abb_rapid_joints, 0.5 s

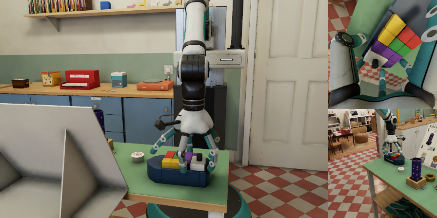R joints -3 65 69 0 49 -158, 703 33 64, -5 0 -100, -94 34 5, 103, tips 0 -61 146, 111 -37 129, 34 48 149, -34 48 147, -57 -18 147. Torso joints 745. Camera 1391 91 379, -95 -19 -24, -19 98 -2
MoveAbsJ [-2.8,64.7,69.1,0.4,49.1,-157.5], vmax, fine, tool0;
g_MoveTo 102.9;
Set_thumb [0.0,-60.5,146.3];
Set_index [111.3,-36.5,129.3];
Set_middle [34.0,48.3,149.1];
Set_ring [-34.2,47.8,146.9];
Set_little [-57.1,-18.3,147.0];
Set_torso [745.2];

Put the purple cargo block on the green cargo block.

MoveAbsJ [-2.8,63.2,70.0,0.4,49.6,-157.4], vmax, fine, tool0;
g_MoveTo 102.2;
Set_thumb [0.0,-58.4,146.2];
Set_index [112.1,-36.9,129.5];
Set_middle [34.9,48.1,146.7];
Set_ring [-34.4,48.3,146.9];
Set_little [-57.0,-18.4,146.7];
